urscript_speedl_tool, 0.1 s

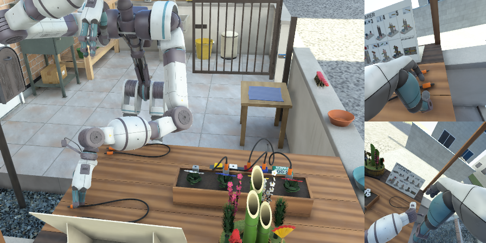R -310 360 1191, 0 100 -1, -19 -1 -98, 119, tips 21 -14 152, 30 130 154, 6 130 155. L -424 904 972, -29 95 -7, -22 1 97, 20, tips 24 -29 133, 25 -85 135, 9 -54 92. Camera 926, -1 50 87, 100 2 0

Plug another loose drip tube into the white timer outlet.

speedl(in_tool([0.000, 0.000, 0.000, 0.00, 0.00, 0.00]), a=5) # right
rq_move(0) # right
set_thumb([0.000, 0.000, 0.000]) # right
set_index([0.000, 0.000, 0.000]) # right
set_middle([0.000, 0.000, 0.000]) # right
speedl(in_tool([0.003, -0.023, -0.005, 0.00, 0.00, 0.00]), a=5) # left
rq_move(217) # left
set_thumb([0.000, 0.012, 0.010]) # left
set_index([0.000, -0.019, 0.010]) # left
set_middle([0.000, 0.000, 0.020]) # left
